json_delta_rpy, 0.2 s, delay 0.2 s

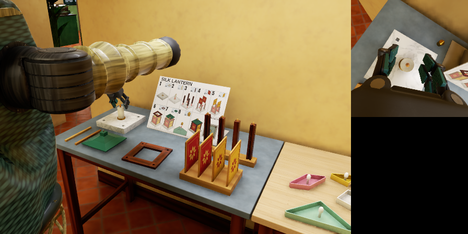R 966 1 124, 54 -6 -84, -10 -99 0, 62. Base. Camera -474 -565 718, 90 16 -41, 17 -98 0

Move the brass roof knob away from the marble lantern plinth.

{"arm": {"position": {"x": 15.8, "y": -13.4, "z": 12.7}, "rotation": {"roll": -0.3, "pitch": -2.0, "yaw": -4.1}, "grip": 0.52}}
